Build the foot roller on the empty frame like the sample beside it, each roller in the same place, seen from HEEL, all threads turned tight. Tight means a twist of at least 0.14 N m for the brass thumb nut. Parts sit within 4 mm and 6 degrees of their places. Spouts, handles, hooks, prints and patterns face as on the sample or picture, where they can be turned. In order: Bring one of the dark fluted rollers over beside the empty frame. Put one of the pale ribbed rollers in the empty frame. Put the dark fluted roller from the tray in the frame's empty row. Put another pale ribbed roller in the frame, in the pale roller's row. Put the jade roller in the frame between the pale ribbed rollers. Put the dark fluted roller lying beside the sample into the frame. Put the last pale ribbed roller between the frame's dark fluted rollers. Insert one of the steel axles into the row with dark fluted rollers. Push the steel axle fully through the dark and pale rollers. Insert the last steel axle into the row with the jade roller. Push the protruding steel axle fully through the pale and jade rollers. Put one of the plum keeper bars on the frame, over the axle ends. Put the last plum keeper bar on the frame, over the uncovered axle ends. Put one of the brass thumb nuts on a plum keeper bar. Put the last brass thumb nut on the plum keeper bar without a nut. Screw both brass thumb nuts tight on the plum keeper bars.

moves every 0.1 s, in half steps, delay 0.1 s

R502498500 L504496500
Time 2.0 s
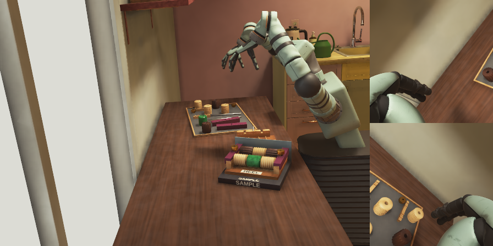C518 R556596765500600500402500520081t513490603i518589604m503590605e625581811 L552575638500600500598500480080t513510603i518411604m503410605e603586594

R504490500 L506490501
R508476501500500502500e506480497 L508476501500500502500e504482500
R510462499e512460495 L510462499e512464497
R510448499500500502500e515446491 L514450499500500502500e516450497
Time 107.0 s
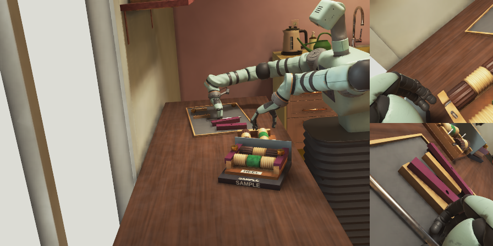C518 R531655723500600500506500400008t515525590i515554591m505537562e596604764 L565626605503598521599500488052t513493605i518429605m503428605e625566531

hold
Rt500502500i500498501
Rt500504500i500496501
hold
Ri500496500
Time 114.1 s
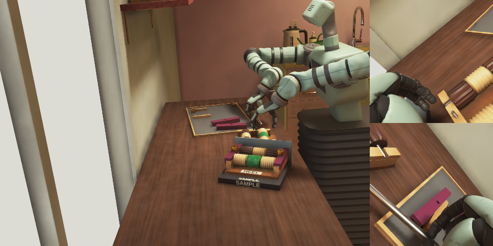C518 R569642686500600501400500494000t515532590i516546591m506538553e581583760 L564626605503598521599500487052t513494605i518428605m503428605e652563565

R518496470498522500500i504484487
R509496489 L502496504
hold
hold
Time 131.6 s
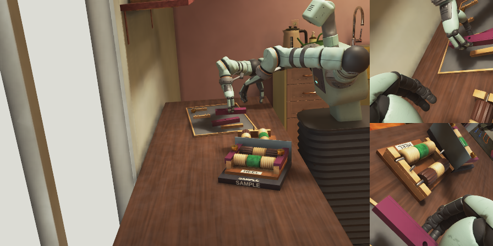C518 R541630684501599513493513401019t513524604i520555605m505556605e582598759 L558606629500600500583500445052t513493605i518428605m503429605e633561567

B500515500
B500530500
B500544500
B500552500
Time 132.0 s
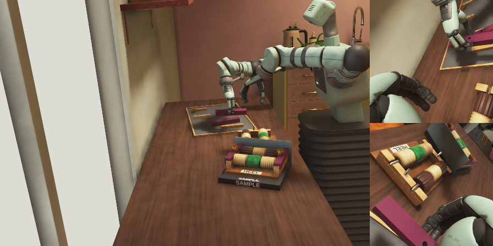C518 R540630677501599512493512401019t513524604i520555605m505555605e582598752 L558605622500600499583500445052t513493605i518428605m503429605e632561560

R503498490 B500554500
B500550499
B500541499
B500527500
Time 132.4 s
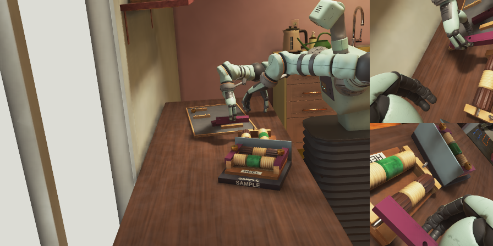C518 R539630651501599514493514401019t513524604i520555605m505556605e580598729 L556606595500600501583500445052t513493605i518428605m503429605e631561537

B500512500
hold
hold
hold
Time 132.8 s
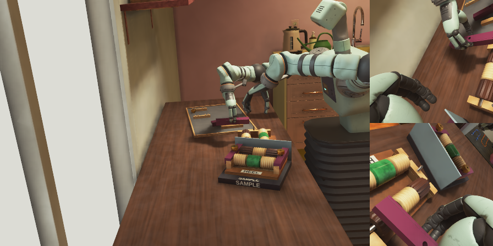C518 R539630648501599513493513401019t513524604i520555605m505555605e580598723 L555605593500600500583500444052t513493605i518428605m503429605e629561530

hold
hold
hold
hold
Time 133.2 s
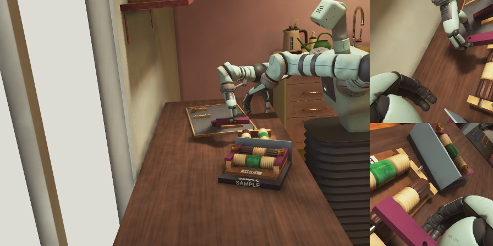C518 R539630647501599514493514401019t513524604i520555605m505555605e580598722 L555606592500600500583500445052t513493605i518428605m503429605e630561530

hold
R507496493 L503496492500496500500
R513496478498500500500 L503496475500490500500
R521494459496502500500 L505494455500482500500
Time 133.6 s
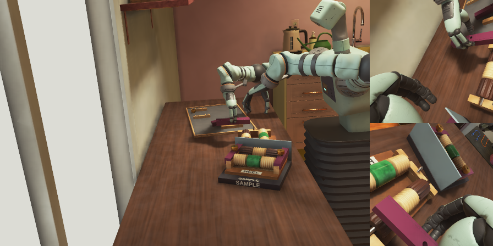C518 R539630646501599513493513401019t513524604i520555605m505555605e580598721 L555606590500600500584500446052t513493605i518428605m503429605e631561530

R529494442494504501500 L506492435500474500500
R537492425490504503500 L508492414500466500500
R544492412488504503500 L508492402500460500500
R547492406490504501500 L507490396498460500500
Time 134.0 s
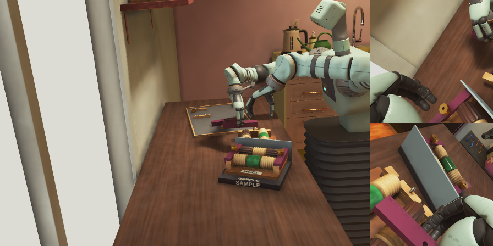C518 R546629631500600508490508401019t513524604i520555605m505555605e580598715 L556605574500600501594500466052t513493605i518428605m503429605e640564528

R545494408490504501500 L505490397498460500500
R537504425490504503500 L505492411498464500500
R530514446492504503500 L505492429498470500500e518510498
R517520472 L504492453498480500500
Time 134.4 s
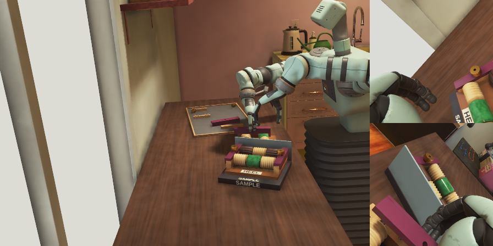C518 R554630612499600501487501401019t513524604i520555605m505555605e581599703 L557604552500600501600500494052t513493605i518428605m503429605e650566527

R507518491 L503494473498488500500
R502510502t500514496i498491498m500493497 L502496488498494500500
hold
hold
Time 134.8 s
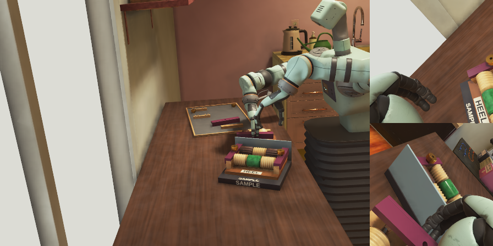C518 R555634609499600500486500401019t513524604i520555605m505555605e582601700 L557603546500600500600500503052t513493605i518428605m503429605e652567527

hold
R504506498498500496500
R505516495497502492500
R503516496497502494500
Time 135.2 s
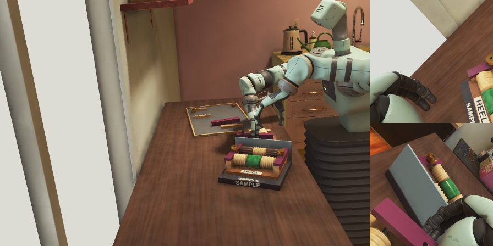C518 R556635609501600499486499401019t512524604i519555606m505555605e582602700 L558603546500600500600500503052t513493605i518428605m503429605e652567527

R502514498498502496500
R504512501
R504512501
R502512502
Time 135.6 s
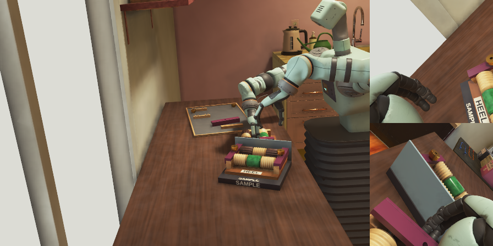C518 R556639608504600498485499401019t512524604i519555606m505555605e583605699 L557603546500600500600500502052t513493605i518428605m503429605e652567527

R502514502
R502516502
R502514504t501511497i500494498m500495498
R502506504t501504499i500498499m500498499
